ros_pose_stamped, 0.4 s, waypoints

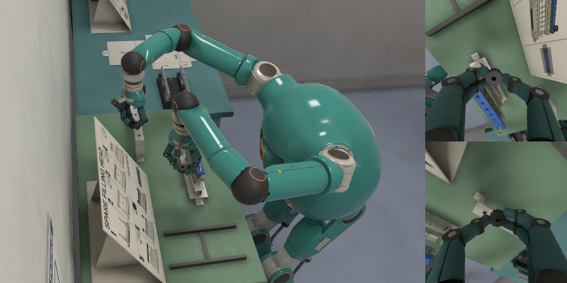R 546 -242 120, 1 0 -100, 47 -88 1, 19, tips 0 -17 145, 12 19 146, -12 18 146. L 464 13 135, 0 -1 -100, 81 -58 1, 19, tips 0 17 145, 12 -20 146, -12 -19 146. Base. Camera 856 1053 1202, -32 -69 -65, -93 35 8
right_pose: {position: {x: 0.5463, y: -0.2417, z: 0.1199}, orientation: {x: 0.970, y: 0.243, z: 0.003, w: 0.003}}
right_gripper: {position: 0.0193}
right_thumb: {thumb_x: 0.0000, thumb_y: -0.0174, thumb_z: 0.1445}
right_index: {index_x: 0.0115, index_y: 0.0194, index_z: 0.1462}
right_middle: {middle_x: -0.0115, middle_y: 0.0185, middle_z: 0.1459}
left_pose: {position: {x: 0.4638, y: 0.0126, z: 0.1352}, orientation: {x: 0.889, y: 0.458, z: 0.000, w: 0.003}}
left_gripper: {position: 0.0190}
left_thumb: {thumb_x: 0.0000, thumb_y: 0.0166, thumb_z: 0.1446}
left_index: {index_x: 0.0115, index_y: -0.0199, index_z: 0.1465}
left_middle: {middle_x: -0.0115, middle_y: -0.0190, middle_z: 0.1464}
base: {forward: 0.0000, left: 0.0000, turn_left: 0.000}

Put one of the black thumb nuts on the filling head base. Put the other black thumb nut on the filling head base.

right_pose: {position: {x: 0.4766, y: -0.1987, z: 0.1569}, orientation: {x: 0.924, y: 0.382, z: 0.000, w: 0.003}}
right_gripper: {position: 0.0043}
right_thumb: {thumb_x: 0.0000, thumb_y: 0.0094, thumb_z: 0.1306}
right_index: {index_x: 0.0115, index_y: -0.0044, index_z: 0.1363}
right_middle: {middle_x: -0.0115, middle_y: -0.0031, middle_z: 0.1370}
left_pose: {position: {x: 0.4274, y: 0.0125, z: 0.1752}, orientation: {x: 0.813, y: 0.583, z: 0.000, w: 0.000}}
left_gripper: {position: 0.0042}
left_thumb: {thumb_x: 0.0000, thumb_y: -0.0114, thumb_z: 0.1295}
left_index: {index_x: 0.0115, index_y: 0.0050, index_z: 0.1364}
left_middle: {middle_x: -0.0115, middle_y: 0.0039, middle_z: 0.1366}
base: {forward: -0.0002, left: 0.0000, turn_left: 0.000}
